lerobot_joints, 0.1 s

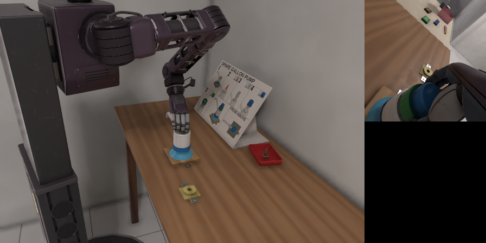R joints 96 0 -136 103 104 -77 -158, 350 -57 136, 1 0 -100, -33 -94 0, 49, tips 13 8 105, 18 70 105, 3 69 105, -11 63 103, -23 65 92. Torso joints 779. Base. Camera -197 -795 637, 53 71 -47, 81 -58 3
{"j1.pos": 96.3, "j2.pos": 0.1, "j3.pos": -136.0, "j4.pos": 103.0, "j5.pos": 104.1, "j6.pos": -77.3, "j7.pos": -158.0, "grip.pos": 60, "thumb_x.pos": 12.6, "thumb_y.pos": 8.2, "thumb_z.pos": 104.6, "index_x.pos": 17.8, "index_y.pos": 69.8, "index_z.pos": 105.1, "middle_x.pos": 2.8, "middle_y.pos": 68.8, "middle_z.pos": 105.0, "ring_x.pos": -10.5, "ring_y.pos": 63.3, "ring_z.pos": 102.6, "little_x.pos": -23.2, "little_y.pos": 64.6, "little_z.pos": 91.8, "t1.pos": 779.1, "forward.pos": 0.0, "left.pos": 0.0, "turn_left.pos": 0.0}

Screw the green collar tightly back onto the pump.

{"j1.pos": 93.2, "j2.pos": 6.4, "j3.pos": -132.3, "j4.pos": 96.0, "j5.pos": 115.6, "j6.pos": -76.6, "j7.pos": -146.5, "grip.pos": 42, "thumb_x.pos": 13.7, "thumb_y.pos": 21.8, "thumb_z.pos": 103.6, "index_x.pos": 17.3, "index_y.pos": 60.2, "index_z.pos": 104.4, "middle_x.pos": 3.0, "middle_y.pos": 64.3, "middle_z.pos": 104.4, "ring_x.pos": -10.5, "ring_y.pos": 63.2, "ring_z.pos": 102.6, "little_x.pos": -23.1, "little_y.pos": 65.0, "little_z.pos": 91.8, "t1.pos": 779.1, "forward.pos": -0.1, "left.pos": 0.0, "turn_left.pos": 0.0}
